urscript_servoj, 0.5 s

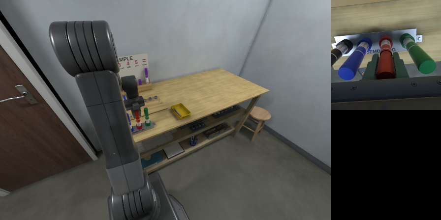R joints 9 28 93 0 59 -7, 487 -135 950, 0 0 -100, -2 -100 0, 26. Torso joints 421. Base. Camera -94 -39 1471, 68 -35 -65, -46 -89 0
servoj([0.1568, 0.4940, 1.6224, -0.0050, 1.0238, -0.1298])
rq_move(195)
set_torso([0.421])
set_base([0.000, 0.000, 0.0000])

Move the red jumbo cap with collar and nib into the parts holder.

servoj([0.1556, 0.5373, 1.6526, -0.0052, 0.9506, -0.1283])
rq_move(253)
